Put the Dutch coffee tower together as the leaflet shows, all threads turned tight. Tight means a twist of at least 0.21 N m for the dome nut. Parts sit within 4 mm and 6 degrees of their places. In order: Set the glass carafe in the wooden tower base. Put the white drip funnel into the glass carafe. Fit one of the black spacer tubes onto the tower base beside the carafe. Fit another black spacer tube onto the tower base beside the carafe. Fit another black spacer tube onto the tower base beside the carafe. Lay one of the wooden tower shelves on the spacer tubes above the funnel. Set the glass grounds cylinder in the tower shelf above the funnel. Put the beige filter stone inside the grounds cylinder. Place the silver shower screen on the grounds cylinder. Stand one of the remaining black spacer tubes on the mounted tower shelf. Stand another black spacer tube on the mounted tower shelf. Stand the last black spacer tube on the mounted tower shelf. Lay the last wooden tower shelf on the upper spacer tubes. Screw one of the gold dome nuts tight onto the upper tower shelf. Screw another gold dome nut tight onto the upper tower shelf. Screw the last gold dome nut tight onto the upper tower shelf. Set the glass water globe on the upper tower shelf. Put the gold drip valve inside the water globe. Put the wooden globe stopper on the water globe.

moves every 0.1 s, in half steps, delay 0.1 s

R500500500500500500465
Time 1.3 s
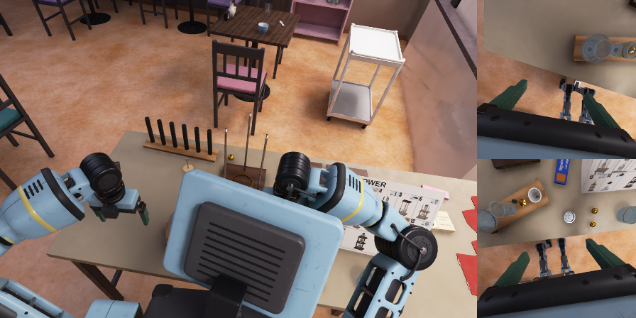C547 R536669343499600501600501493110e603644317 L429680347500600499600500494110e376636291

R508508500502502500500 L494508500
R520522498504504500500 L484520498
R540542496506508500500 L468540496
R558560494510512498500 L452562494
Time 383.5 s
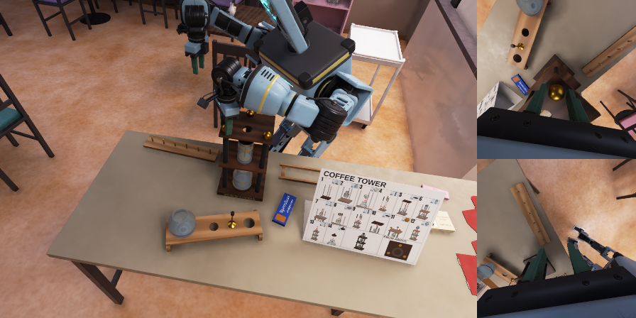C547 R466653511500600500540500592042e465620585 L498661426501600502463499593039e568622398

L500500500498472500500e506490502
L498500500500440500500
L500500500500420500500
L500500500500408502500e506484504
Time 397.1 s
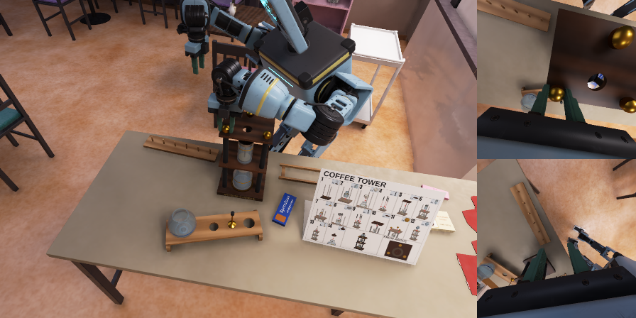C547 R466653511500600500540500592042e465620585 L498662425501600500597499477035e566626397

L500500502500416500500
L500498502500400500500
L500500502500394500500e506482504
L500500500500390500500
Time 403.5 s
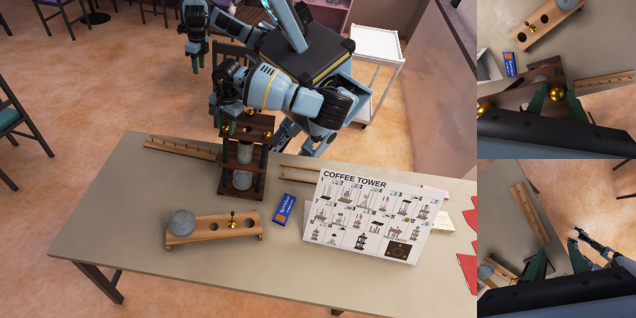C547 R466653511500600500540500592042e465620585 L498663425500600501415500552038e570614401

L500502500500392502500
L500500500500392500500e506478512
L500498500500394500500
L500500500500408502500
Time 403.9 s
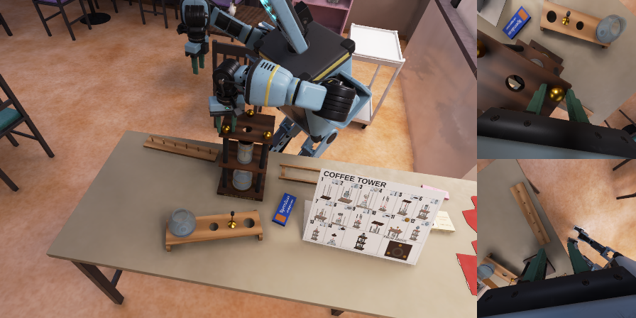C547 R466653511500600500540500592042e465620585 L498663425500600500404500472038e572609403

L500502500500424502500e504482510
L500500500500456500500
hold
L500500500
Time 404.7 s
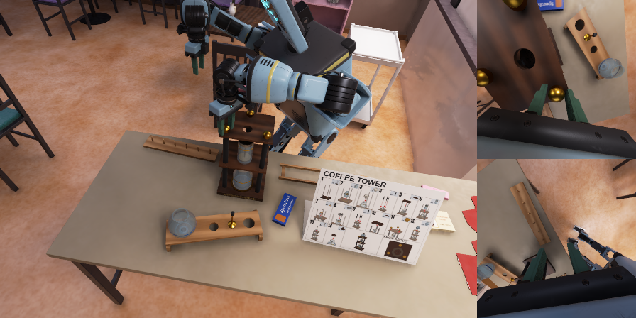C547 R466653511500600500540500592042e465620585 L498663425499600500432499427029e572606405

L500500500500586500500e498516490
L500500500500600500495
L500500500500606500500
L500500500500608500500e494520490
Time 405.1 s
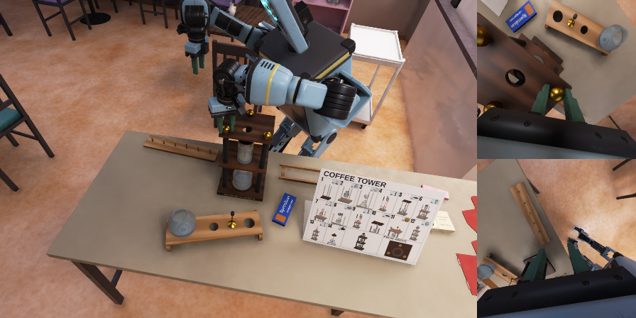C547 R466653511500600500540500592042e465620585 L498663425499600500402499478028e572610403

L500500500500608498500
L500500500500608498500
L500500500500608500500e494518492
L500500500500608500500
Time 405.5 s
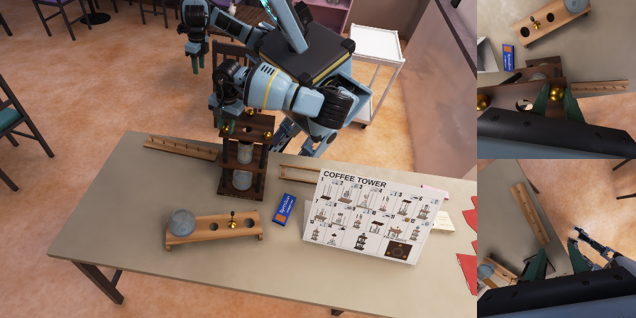C547 R466653511500600500540500592042e465620585 L498663425500600501418499558028e570615401

L500500500500608500500e496516494
L500500500500608500500
L500498500500608500500
L500498500500608500500e494514496
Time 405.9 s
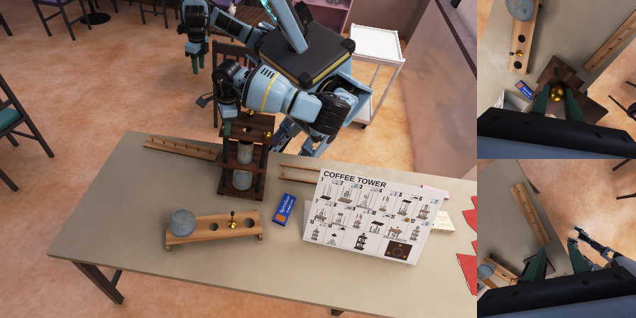C547 R466653511500600500540500592042e465620585 L498663425500600501487499599028e569619399

L500498500498608500500
L500498500498608500500e494512498
L500498498500608500500
L500498498500608500500e494512498
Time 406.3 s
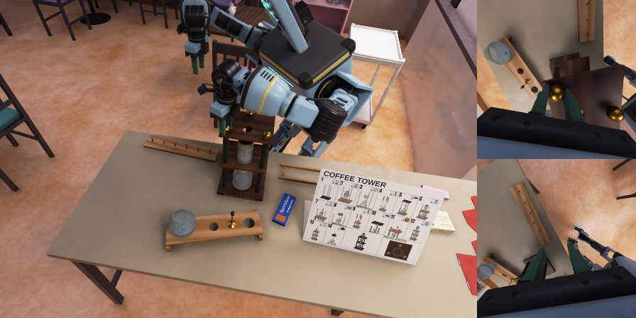C547 R466653511500600500540500592042e465620585 L498663425501600500565499576028e568622398

L500498498498608500500
L500498498498606500500
L500498498500592500500e498508498
L500498498500570500510
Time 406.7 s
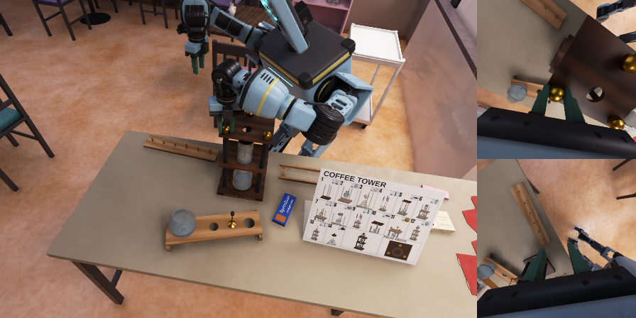C547 R466653511500600500540500592042e465620585 L498663425501600500600499505028e566626397

L500498498500512500500
L500500500500454500500
L500502502500416500500e504484504
L500502502500398500500
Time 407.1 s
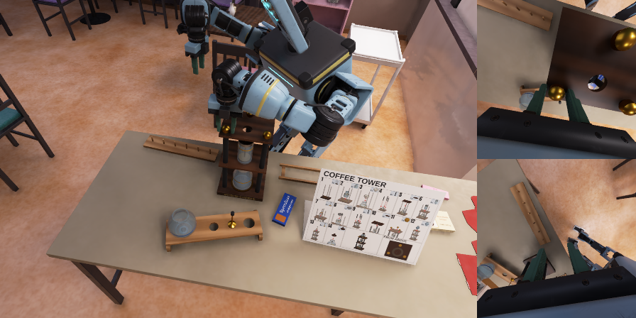C547 R466653511500600500540500592042e465620585 L498663425500600500600500493038e566626397

L500500502500392500500
L500500500500392500500e504486504
L500500500500392500500
L500500500502392500500e506484504
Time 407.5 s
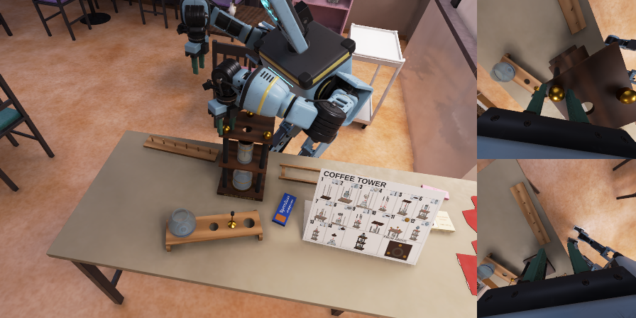C547 R466653511500600500540500592042e465620585 L498663425501600500574500567038e567623398

L500500500502392500500
L500500500500392500500
L500500500500392500500e510482504
L500500502500394500500
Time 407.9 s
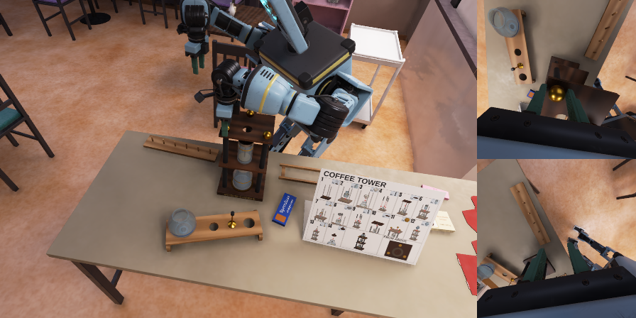C547 R466653511500600500540500592042e465620585 L498663425501600501501499600038e568620399

L500500502500392500500
L500500500500392500500e510480506
L500498500500392502500
L500500500500392502500
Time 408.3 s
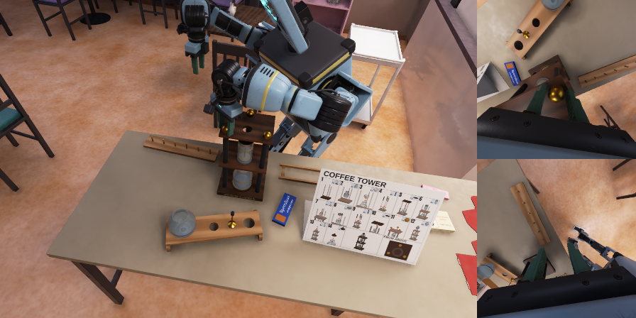C547 R466653511500600500540500592042e465620585 L498663425500600501427500569038e570615401

L500502500500392500500e508478510
L500500500500392500500
L500498500500390502500
L500500500500394502500e506478512
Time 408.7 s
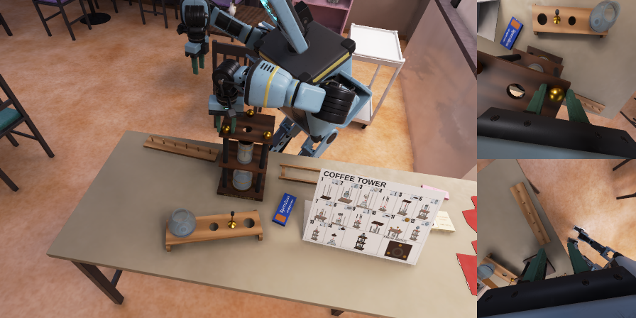C547 R466653511500600500540500592042e465620585 L498663425500600500400500492038e571611403

L500500500502406500500
L500500500500426500500
L500500500500458500500
L500500500
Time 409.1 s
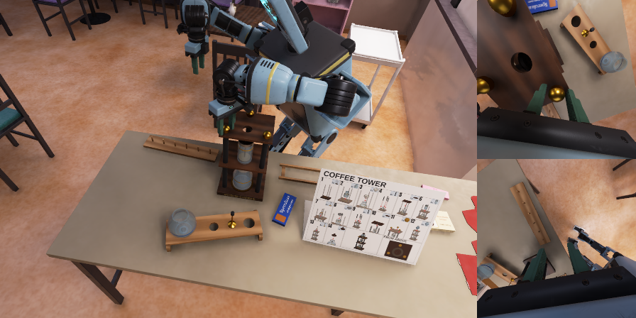C547 R466653511500600500540500592042e465620585 L498663425500600500429500430038e572607405

L500500498500498500500
hold
L500500500500506500487
L500500500500532500500e500502498
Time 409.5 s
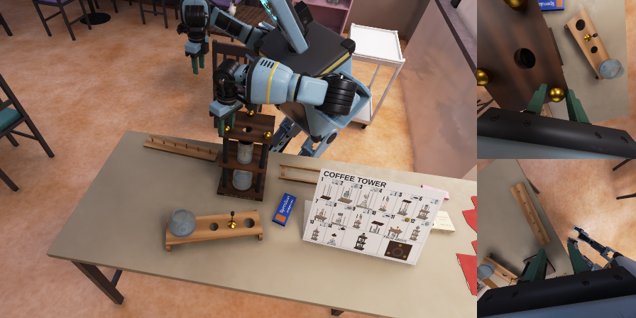C547 R466653511500600500540500592042e465620585 L498663425499600500434500425038e572607405

L500500500500562500500
L500500500500586500500
L500500500500600500500e496518490
L500500500500608500495
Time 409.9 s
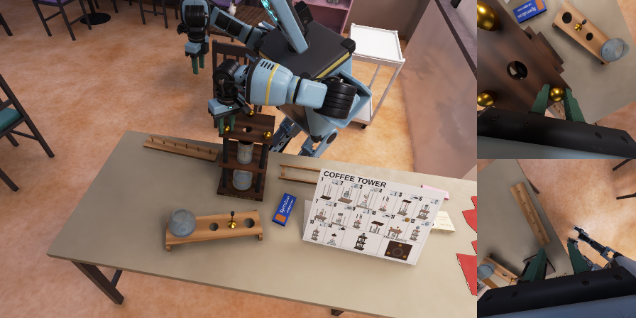C547 R466653511500600500540500592042e465620585 L498663425499600500409500459028e572609403

L500500500500610500500
L500500500500608500500e494520490
L500500500500608500500
L500500500500608500500e494516494
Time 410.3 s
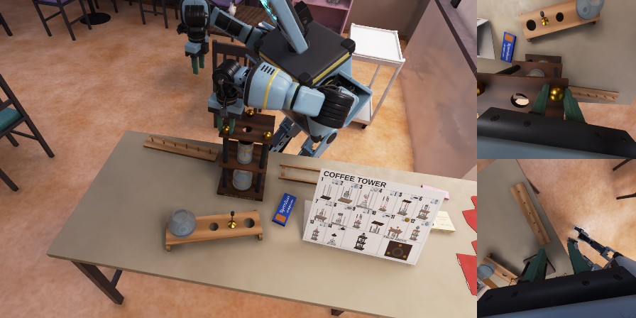C547 R466653511500600500540500592042e465620585 L498663425500600501408499540028e571614401

L500500500500608500500
L500500500500608500500
L500500500498608500500e494514496
L500500500498608500500
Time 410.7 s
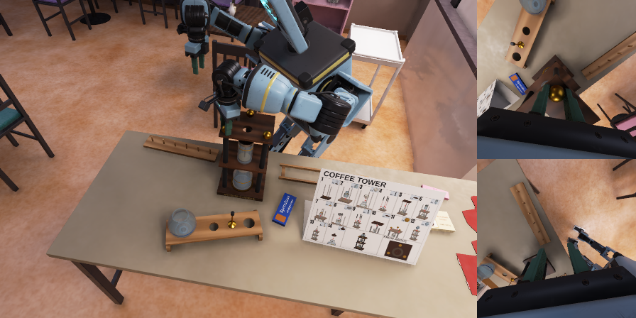C547 R466653511500600500540500592042e465620585 L498663425500600501467499594028e569618399

L500500500498608500500
L500500498498608498500e492514498
L500500498498608500500
L500500498500608500500e494512498
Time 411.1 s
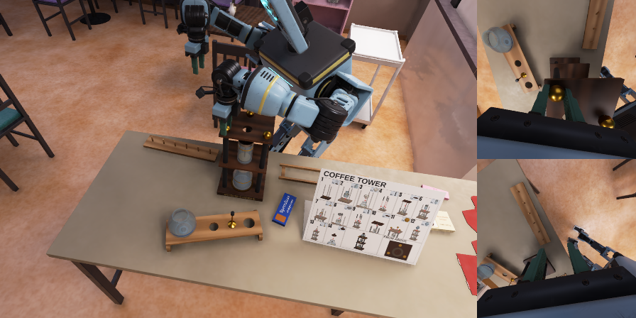C547 R466653511500600500540500592042e465620585 L498663425501600501547499588028e568622398

L500500498500608500500
L500500498500608500500
L500500498498606500500e496510498
L500500498498594500500
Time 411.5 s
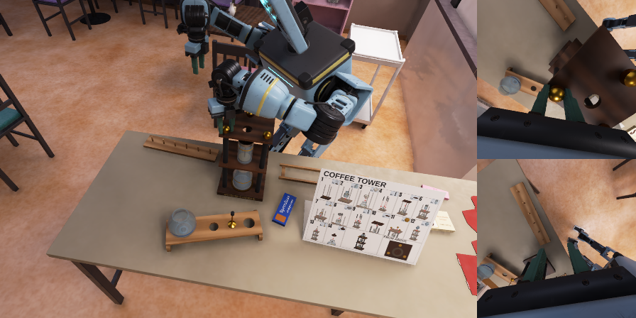C547 R466653511500600500540500592042e465620585 L498663425501600500597499524028e567626397

L500500498500570500510
L500500498500512500500
L500500500500452500500e506486502
L500500502500416500500
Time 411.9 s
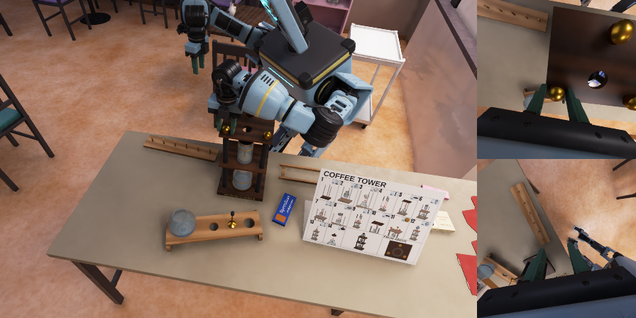C547 R466653511500600500540500592042e465620585 L498663425500600500598500480038e566627397

L500498502500400500500
L500502500500394500500
L500500500500392500500e506484504
L502500500500392500500
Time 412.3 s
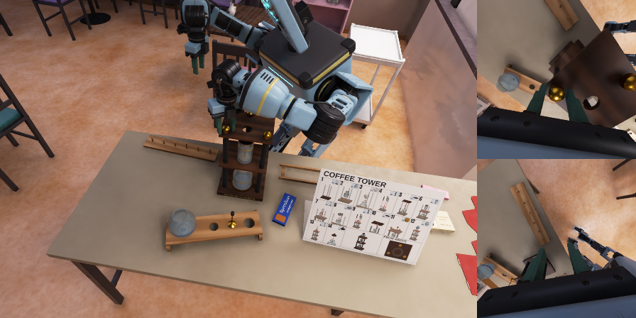C547 R466653511500600500540500592042e465620585 L498663425501600500587499550038e567624398

L500498502500392500500e506484504
L500500502502392500500
L500502500500392500500e508482504
L500500500500392500500
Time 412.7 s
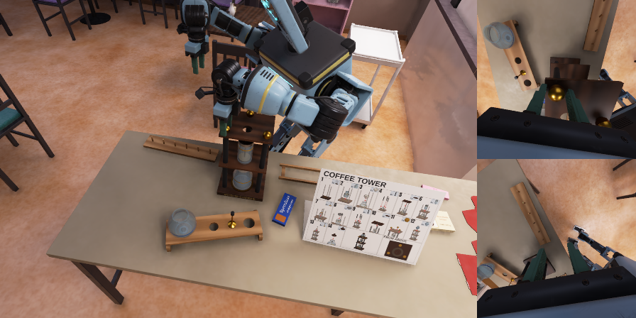C547 R466653511500600500540500592042e465620585 L498663425501600501522499598038e568621399

L500498500500392502500e508480506
L500500500500392502500
L500500500500392500500
L500500500502392500500e506480508
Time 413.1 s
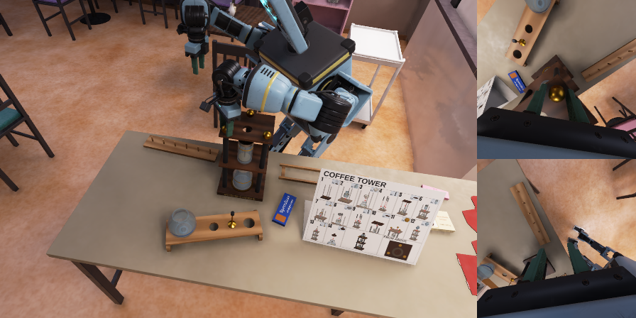C547 R466653511500600500540500592042e465620585 L498663425500600501443500582038e570617400

L500500500502392500500
L500498500500392500500
L500500500500392500500e506478510
L500502500500392502500
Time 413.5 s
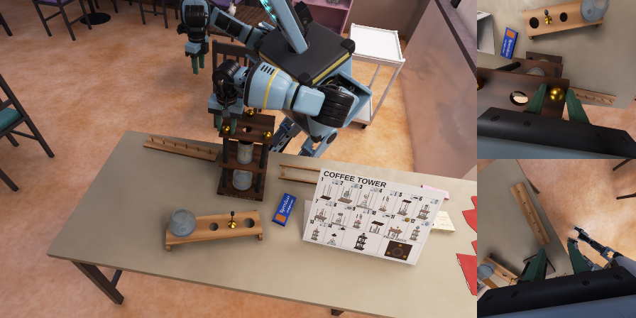C547 R466653511500600500540500592042e465620585 L498663425500600501401500513038e571613402

L500500500500394502500e506476512
L500500500500408500500
L498498500500426500500
L500500500500456500500
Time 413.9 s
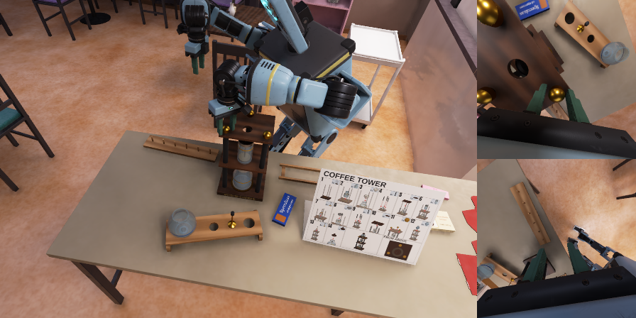C547 R466653511500600500540500592042e465620585 L498663425499600500420500440038e572608404

hold
hold
hold
L500500500500528500480
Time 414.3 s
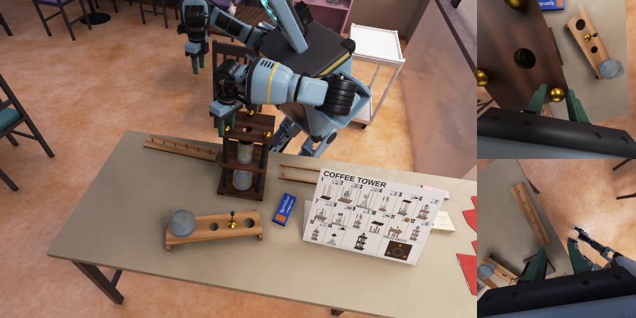C547 R466653511500600500540500592042e465620585 L498663425499600500434500425038e572607405

L500500500500556500500e498506496
L500500500500574500500
L500500500500588500500
L500500500500594498500
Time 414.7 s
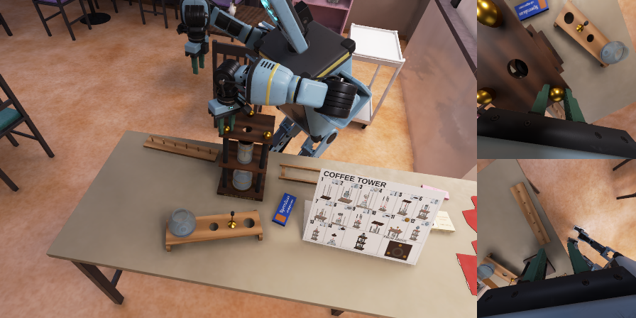C547 R466653511500600500540500592042e465620585 L498663425499600501411499454028e572609403

L500500500500592498500e494518492
L500500500500592500500
L500500500500596500500e496514494
L500500500500596500500
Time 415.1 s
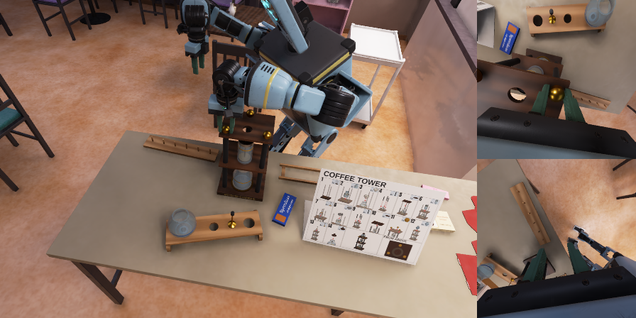C547 R466653511500600500540500592042e465620585 L498663425500600501402499522029e571613401

L502500500500594500500
L502500500500584500500e496514494
L500500500500568500500
L502500500500540500500
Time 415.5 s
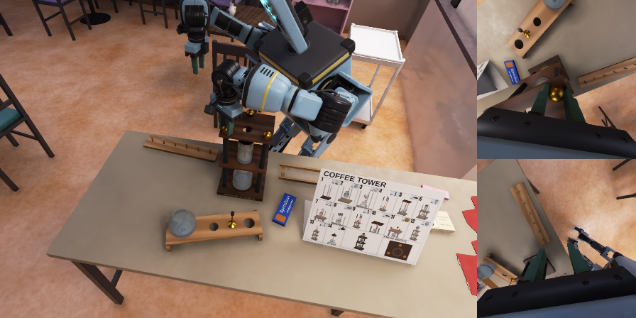C547 R466653511500600500540500592042e465620585 L498663425501600501438500578029e569617400

hold
hold
L500502500500528500500
L500500500500558500500e498506498
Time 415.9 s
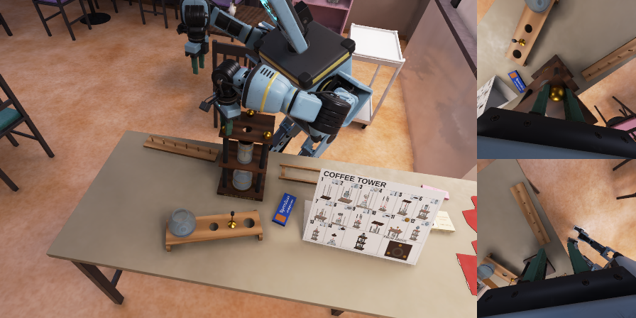C547 R466653511500600500540500592042e465620585 L498663425501600501452499588028e569617400

L500500500500580500500
L500500500500590500500
L500500500500582500500e498512496
L500502500500568500500
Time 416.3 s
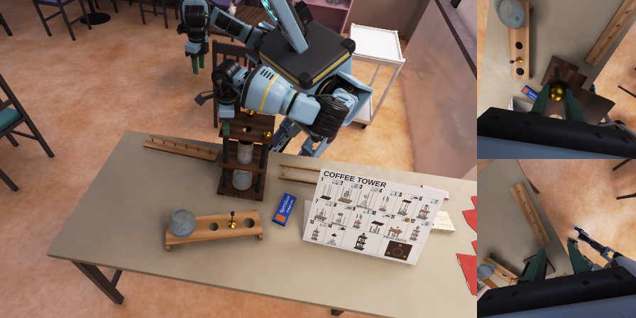C547 R466653511500600500540500592042e465620585 L498663425501600501504499600028e568620399

L500500500500540500500
L500500500500516500500
hold
hold
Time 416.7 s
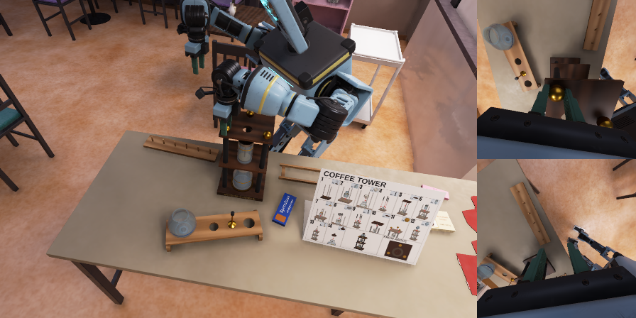C547 R466653511500600500540500592042e465620585 L498663425501600500535499594028e568621398

R486520506500492502500 L500500500500502500514
R470542514500482502538
R458560520500474502500 L500490500
R454568522500470504500 L500474500500500500500
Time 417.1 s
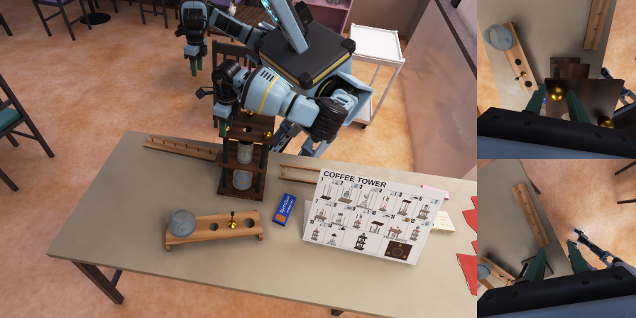C547 R463658512499600501533500594049e464623586 L498663425501600500535499594042e568621398

R458562520502472504500 L504458500500496500500
R466548514500478504500 L510448500500492502500
R482526508500488502500e500508512 L518452500502484504500e520474502
L526462500502476506500e530476496
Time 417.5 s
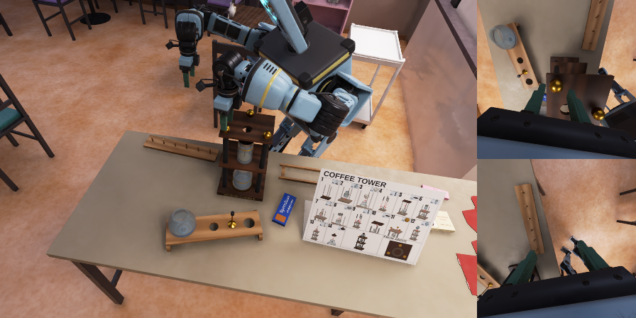C547 R453671516496600501513500599080e462631591 L499655425500600500533500594042e569618400

L532466498500470506500e536480492
L534470498500468506500
L534470500502468506500
R500502500 L532472500502468508500
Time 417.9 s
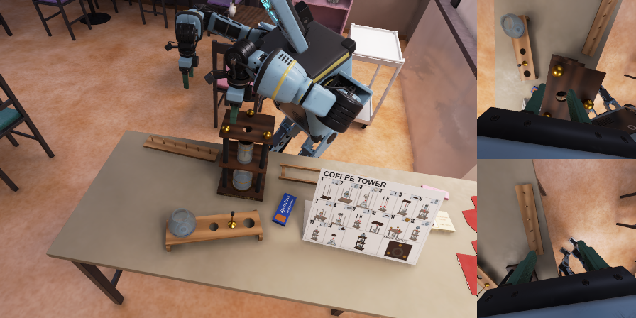C547 R453672517496600501512500599080e463631592 L505647425495600501512500599042e576613398

L534470498500468508500
L534470498498468506500
L532472498498470506500
L528474498500472506500
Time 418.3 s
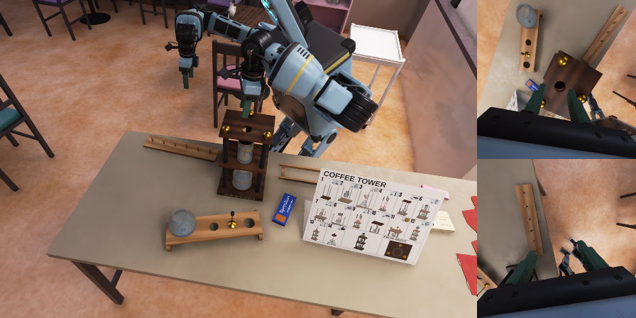C547 R453672517496600501512500599080e463631592 L512640425490599499487500599042e584611397

L522482498500480504500e524486502
L514490500500488502500
L506494500
hold
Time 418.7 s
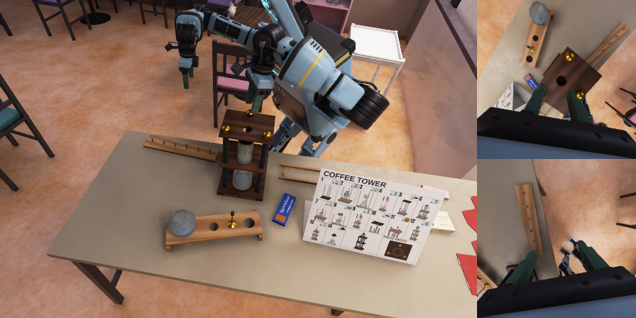C547 R453672517496600501512500599080e463631592 L517636425487599496471500596042e590608396

hold
R500498500 L500498500
R500486500500500502500e494514496 L500486502498500500500e482514492
R500466500e492520492 L502466502498500502500e468520486
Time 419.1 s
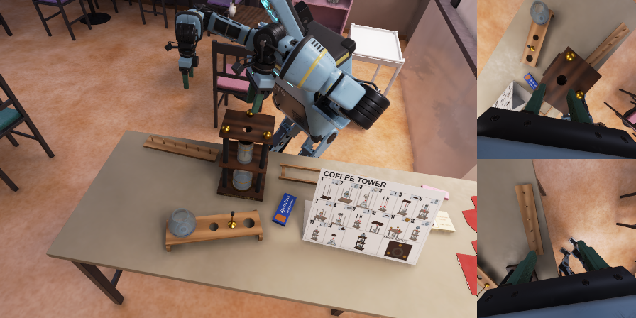C547 R453671517496600501512500599080e463631592 L518635425487599496471500596042e590608397

R500452500498500502500e496508490 L502452500e468512490
R500446500e500498488 L502446500500500502500e466502498
R500450502e504490488 L502452500e472494504
R500458500e508484488 L500460500e490476508
